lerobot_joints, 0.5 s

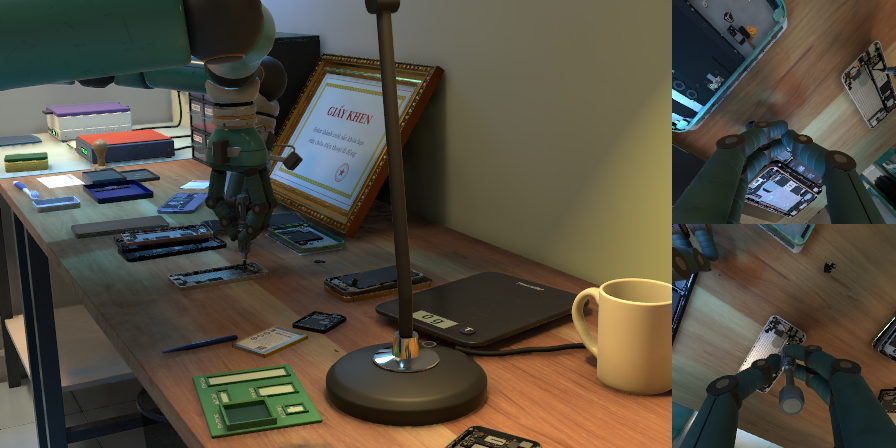R joints 116 50 -89 99 95 -77 128, 504 -70 67, 1 0 -100, 58 -82 0, 4, tips 0 -10 145, 12 11 146, -12 12 146. L joints 104 39 -73 67 -78 90 -89, 549 66 34, -28 -12 -95, -70 -65 29, 0, tips 0 6 145, 12 -4 146, -12 -3 146. Torso joints 381. Base. Camera 71 -1256 391, 43 87 -25, 90 -45 -2
{"right_j1.pos": 116.3, "right_j2.pos": 50.0, "right_j3.pos": -88.6, "right_j4.pos": 99.1, "right_j5.pos": 94.8, "right_j6.pos": -76.7, "right_j7.pos": 128.2, "right_grip.pos": 3, "right_thumb_x.pos": 0.0, "right_thumb_y.pos": -9.9, "right_thumb_z.pos": 145.2, "right_index_x.pos": 11.5, "right_index_y.pos": 10.7, "right_index_z.pos": 145.9, "right_middle_x.pos": -11.5, "right_middle_y.pos": 11.6, "right_middle_z.pos": 145.5, "left_j1.pos": 103.5, "left_j2.pos": 39.2, "left_j3.pos": -73.4, "left_j4.pos": 66.9, "left_j5.pos": -78.3, "left_j6.pos": 89.7, "left_j7.pos": -88.7, "left_grip.pos": 0, "left_thumb_x.pos": 0.0, "left_thumb_y.pos": 5.7, "left_thumb_z.pos": 145.1, "left_index_x.pos": 11.5, "left_index_y.pos": -3.9, "left_index_z.pos": 146.2, "left_middle_x.pos": -11.5, "left_middle_y.pos": -3.2, "left_middle_z.pos": 146.3, "t1.pos": 380.6, "forward.pos": 0.0, "left.pos": 0.0, "turn_left.pos": 0.0}

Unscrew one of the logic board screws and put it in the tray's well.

{"right_j1.pos": 114.4, "right_j2.pos": 50.5, "right_j3.pos": -86.6, "right_j4.pos": 100.1, "right_j5.pos": 93.3, "right_j6.pos": -78.0, "right_j7.pos": 69.7, "right_grip.pos": 0, "right_thumb_x.pos": 0.0, "right_thumb_y.pos": 9.8, "right_thumb_z.pos": 135.3, "right_index_x.pos": 11.5, "right_index_y.pos": -3.2, "right_index_z.pos": 140.0, "right_middle_x.pos": -11.5, "right_middle_y.pos": -4.4, "right_middle_z.pos": 138.6, "left_j1.pos": 103.4, "left_j2.pos": 39.1, "left_j3.pos": -73.4, "left_j4.pos": 66.7, "left_j5.pos": -78.3, "left_j6.pos": 89.7, "left_j7.pos": -88.8, "left_grip.pos": 0, "left_thumb_x.pos": 0.0, "left_thumb_y.pos": 3.9, "left_thumb_z.pos": 144.4, "left_index_x.pos": 11.5, "left_index_y.pos": -2.4, "left_index_z.pos": 145.4, "left_middle_x.pos": -11.5, "left_middle_y.pos": -1.6, "left_middle_z.pos": 145.9, "t1.pos": 381.1, "forward.pos": 0.0, "left.pos": 0.0, "turn_left.pos": 0.0}
